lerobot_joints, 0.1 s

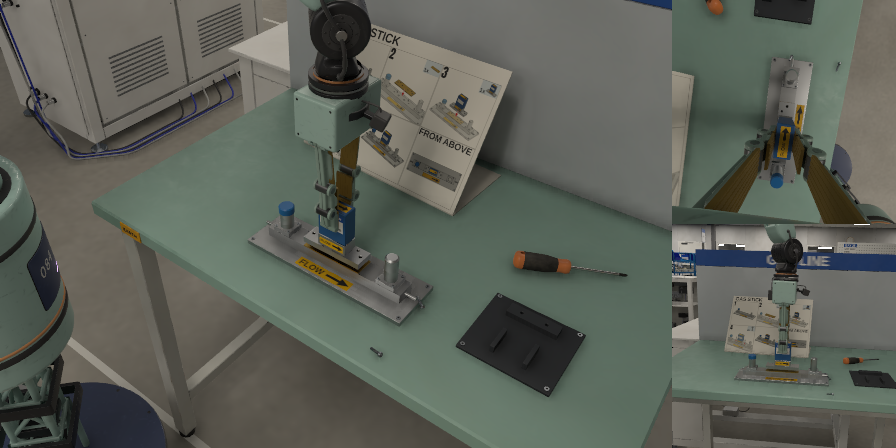R joints 7 34 122 0 24 41, 660 -77 1009, -1 0 -100, -75 -67 0, 29. Torso joints 221. Camera 499 -928 1692, 14 76 -63, 98 -18 0
{"j1.pos": 7.0, "j2.pos": 34.4, "j3.pos": 121.7, "j4.pos": 0.0, "j5.pos": 24.2, "j6.pos": 41.2, "grip.pos": 17, "t1.pos": 220.6}

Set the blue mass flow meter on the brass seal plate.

{"j1.pos": 7.0, "j2.pos": 34.7, "j3.pos": 121.9, "j4.pos": 0.0, "j5.pos": 23.5, "j6.pos": 41.3, "grip.pos": 11, "t1.pos": 220.8}
